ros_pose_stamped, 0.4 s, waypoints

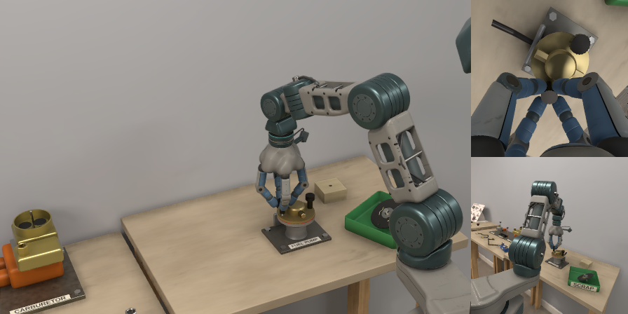R 619 -107 119, -1 0 -100, -78 63 0, 19, tips 0 -19 157, 19 0 157, 0 19 158, -19 0 158. Base. Camera -460 1125 1142, 62 -62 -48, -72 -69 -4
pose: {position: {x: 0.6194, y: -0.1072, z: 0.1194}, orientation: {x: 0.431, y: -0.902, z: -0.001, w: 0.002}}
gripper: {position: 0.0187}
thumb: {thumb_x: 0.0000, thumb_y: -0.0191, thumb_z: 0.1574}
index: {index_x: 0.0190, index_y: 0.0000, index_z: 0.1570}
middle: {middle_x: 0.0000, middle_y: 0.0186, middle_z: 0.1581}
ring: {ring_x: -0.0190, ring_y: 0.0000, ring_z: 0.1577}
base: {forward: 0.0000, left: 0.0000, turn_left: 0.000}

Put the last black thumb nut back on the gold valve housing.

pose: {position: {x: 0.6191, y: -0.1085, z: 0.1139}, orientation: {x: 0.431, y: -0.902, z: -0.002, w: 0.002}}
gripper: {position: 0.0034}
thumb: {thumb_x: 0.0000, thumb_y: -0.0122, thumb_z: 0.1545}
index: {index_x: 0.0088, index_y: 0.0010, index_z: 0.1520}
middle: {middle_x: -0.0010, middle_y: 0.0054, middle_z: 0.1509}
ring: {ring_x: -0.0071, ring_y: 0.0010, ring_z: 0.1517}
